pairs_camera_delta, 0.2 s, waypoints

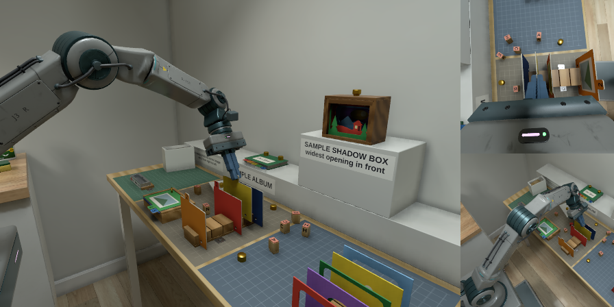R 15 61 768, 32 94 -16, -81 18 -56, 1. Base. Camera 408, -2 -96 -26

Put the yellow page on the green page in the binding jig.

position x=-14 y=-39 z=-7 rotation rx=+2.3 ry=+1.0 rz=-3.7 grip=-1 | base forward=+0 left=+0 turn_left=+0.0
